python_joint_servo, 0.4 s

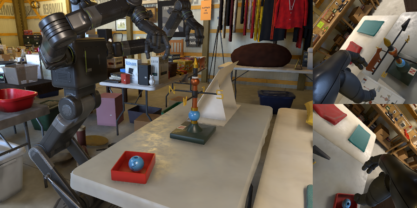R joints 117 42 -86 99 -105 95 -117, 514 -202 423, 1 -6 -100, 98 -18 2, 60, tips 15 9 124, 24 84 125, 6 85 125, -10 40 66, -22 39 59. L joints 96 38 -50 77 80 -95 3, 559 220 451, 1 0 -100, -83 55 -1, 60, tips 15 -9 124, 23 -84 126, 6 -84 125, -10 -40 66, -21 -40 59. Torso joints 311. Base. Camera 870 -1120 510, -35 90 -27, 93 36 -1
right.servo_j([2.033, 0.738, -1.493, 1.730, -1.827, 1.657, -2.042])
right.gripper.move(0.060)
right.move_thumb(0.015, 0.009, 0.124)
right.move_index(0.024, 0.084, 0.125)
right.move_middle(0.006, 0.085, 0.125)
right.move_ring(-0.010, 0.040, 0.066)
right.move_little(-0.022, 0.039, 0.059)
left.servo_j([1.676, 0.657, -0.871, 1.339, 1.393, -1.657, 0.046])
left.gripper.move(0.060)
left.move_thumb(0.015, -0.009, 0.124)
left.move_index(0.023, -0.084, 0.126)
left.move_middle(0.006, -0.084, 0.125)
left.move_ring(-0.010, -0.040, 0.066)
left.move_little(-0.021, -0.040, 0.059)
torso.move(0.311)
base.move(0.000, 0.000, 0.000)

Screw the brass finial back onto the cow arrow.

right.servo_j([2.032, 0.737, -1.494, 1.729, -1.828, 1.656, -2.043])
right.move_thumb(0.015, 0.010, 0.124)
right.move_index(0.024, 0.085, 0.125)
right.move_little(-0.021, 0.039, 0.059)
left.servo_j([1.673, 0.686, -0.858, 1.341, 1.407, -1.675, 0.023])
left.move_index(0.023, -0.084, 0.125)
left.move_little(-0.022, -0.040, 0.058)
